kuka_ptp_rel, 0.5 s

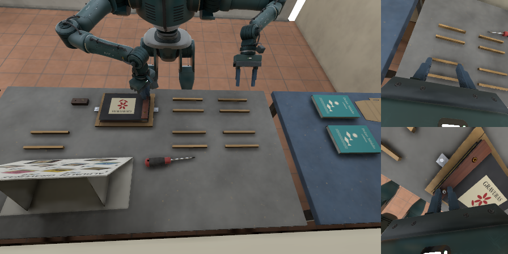R joints 84 28 -87 96 84 -92 -166, 461 -85 918, 0 -1 -100, 81 -58 1, 16. L joints 83 91 -84 131 56 -57 -129, 453 365 999, 70 1 -71, 1 -100 -1, 60. Torso joints 378. Base. Camera 1033 54 1583, -51 8 -85, 4 100 7

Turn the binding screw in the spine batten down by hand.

R: PTP_REL {A1 -0.89, A2 -0.06, A3 0.84, A4 -0.26, A5 -0.38, A6 -0.43, A7 38.31}
R: GRIP(0.0)
